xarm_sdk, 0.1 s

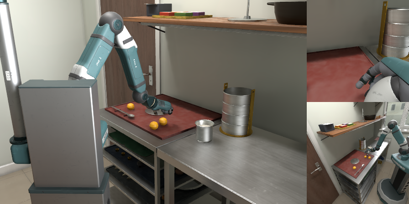R 435 -340 77, 65 3 -76, 5 -100 0, 36, tips 15 12 124, 15 82 125, 6 43 75. Base. Camera -1042 -351 636, 95 4 -32, 4 -100 -2
arm.set_servo_cartesian([435.4, -340.3, 76.8, 179.7, -40.4, 3.3])
arm.set_gripper_position(321)
arm.move_thumb(15.2, 11.6, 124.4)
arm.move_index(15.3, 82.2, 125.2)
arm.move_middle(6.2, 43.4, 74.7)
base.move(0.0, 0.0, 0.0)

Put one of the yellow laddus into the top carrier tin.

arm.set_servo_cartesian([435.5, -340.3, 56.7, 179.8, -40.4, 3.3])
arm.set_gripper_position(324)
arm.move_thumb(15.4, 11.2, 124.4)
arm.move_index(15.4, 82.1, 125.2)
arm.move_middle(6.2, 43.5, 74.9)
